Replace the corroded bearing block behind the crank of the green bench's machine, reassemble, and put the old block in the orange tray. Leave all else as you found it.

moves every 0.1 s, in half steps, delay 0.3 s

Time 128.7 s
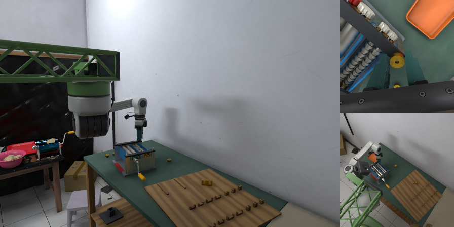C511 R456609563500600499524501597031e389558515

R500500500500608500500e502510499
R502500499500608500500
R500500500500610500500
R500498500500610500500
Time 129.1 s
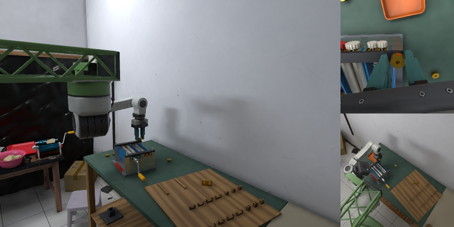C511 R456609563500600500587500550031e389559515

R500500500500610500500
R500500500500602500500
R499500498500564500500
R499498498500524500500
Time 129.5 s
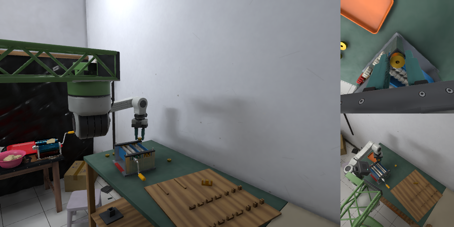C511 R456609563499600500596501472031e389559515

hold
R500498500500500500469
hold
R500500500
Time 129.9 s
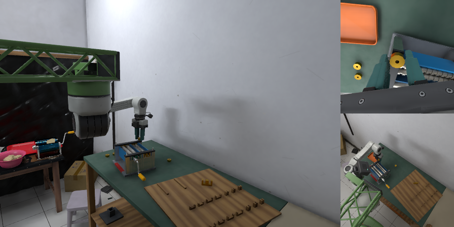C511 R456609563499600500584501445031e389558515

hold
hold
hold
R500500500500492500500
R500500500500454500500
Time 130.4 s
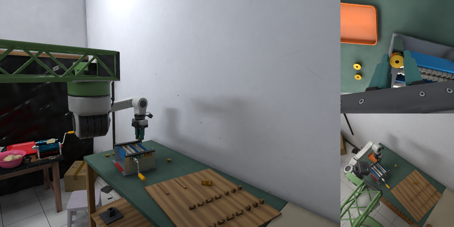C511 R456609563499600500584501445025e389558515

R500500500500414500500
R500500500500396500500e502510499
R500500500500392500500
R500500500500390500500
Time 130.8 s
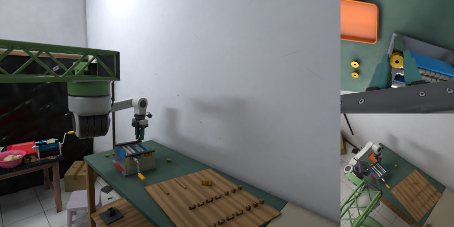C511 R456609563499600500594501466025e389560515

R500500500500390500500e502510499
R500498500500390500500
R498498501500390500500
R498498501500392500500e502508499
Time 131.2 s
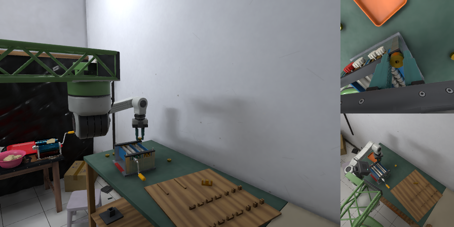C511 R456608563500600500590500543025e390562515

R498498501500392500500e496486501
R500498500500390500500
R497498499500390500500e500500500
R497498499500390500500
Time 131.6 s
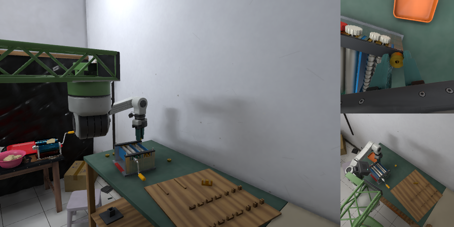C511 R456608563500600500532500595025e390563515

R497498499498390501500e499506498
R499498498498390501500e496486501
R499498498498392501500
R499498498498392501500e500500500
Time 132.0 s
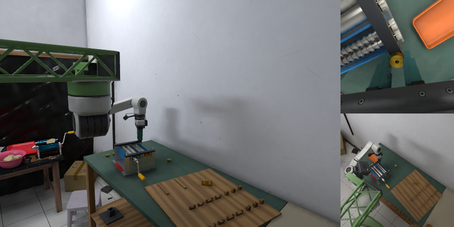C511 R456608563501600500453500588025e390564515

R499498498498390501500
R499498498500390500500e502506499
R499498498500390500500e496490499
R499498498499390498500e496486501
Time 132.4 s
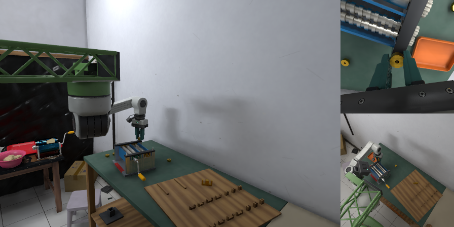C511 R456608563500600500404500528025e390564515

R500498500499392498500
R500498500498392501500
R500498500498390501500e503498501
R500498500500390500500e496484501
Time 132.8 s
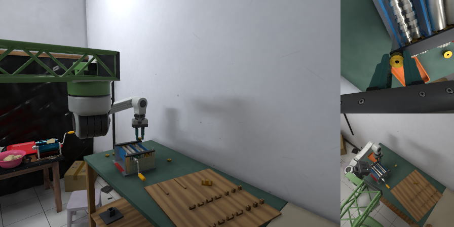C511 R456608563500600501414501449025e390563515

R499498498500398500500
R499496498500436500500
R500492500500476500500
hold
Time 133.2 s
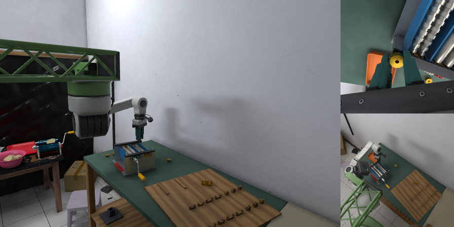C511 R456608563500600500476500403025e390563515

hold
hold
R499482498
R498464501500504500500
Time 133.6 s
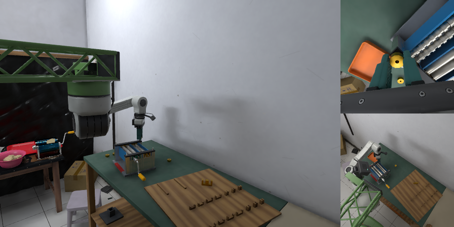C511 R456607563500600500495500400025e390563515

R489464504500526500500e492472501
R477478508500554500500e484478495
R464494512500578500500e480496490
R457506517500594500500e476504487
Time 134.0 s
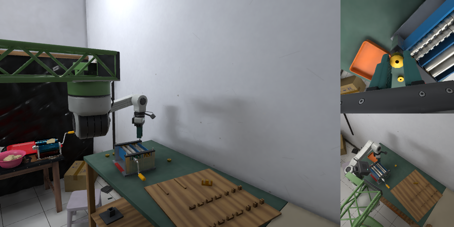C511 R455602563500600500492500400025e390559516

R453514518500602500500e476504487
R453516518500604500500e476500487
R455522518500604500500e476496487
R455526518502604499500e479500488
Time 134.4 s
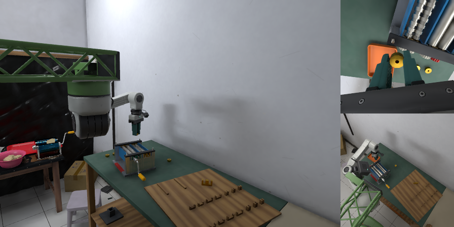C511 R447602566500600500437500422025e385559513

R455536516502604499500e478506486
R453550516500604500500e480516484
R453566518501604502500e484524484
R455576518503604501500e490528489
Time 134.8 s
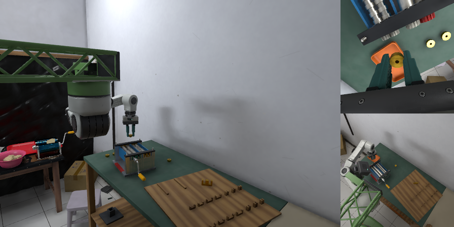C511 R438607570501600500401501488025e380559510

R457580517500600500500e490534484
R460578514500588500500e498540488
R474570509500558500500e501536489
R489560504502528499500e505528496
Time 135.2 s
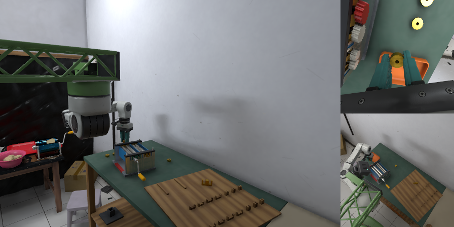C511 R428622574500600500420500560025e378565508

R496544501500510500500
R500524500
R499510498
hold
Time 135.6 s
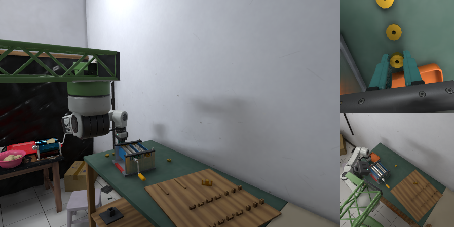C511 R423637575500600500446501584025e379572506

R500500500
hold
R500500500500502500510
hold
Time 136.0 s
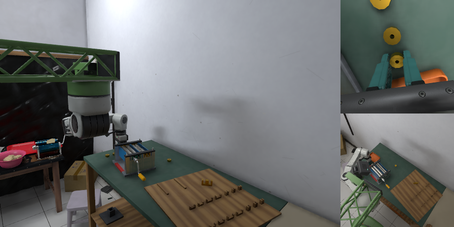C511 R423639575500600499447501585025e379572506

hold
hold
hold
R500500500
R500496500
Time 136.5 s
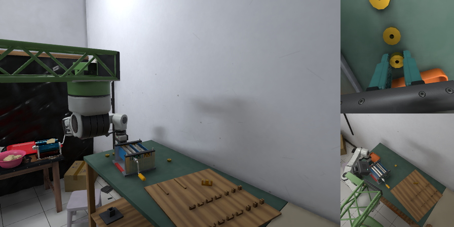C511 R423639575500600499447501585028e379572506

R500480500
R501460497
R505436490
R510416480
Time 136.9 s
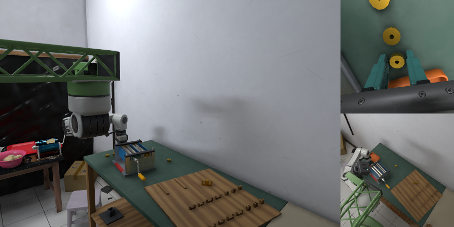C511 R423638575500600499447501585035e379572506

R513408470e477456495
R517410464500500500500e477454493
R520416455
R527426444
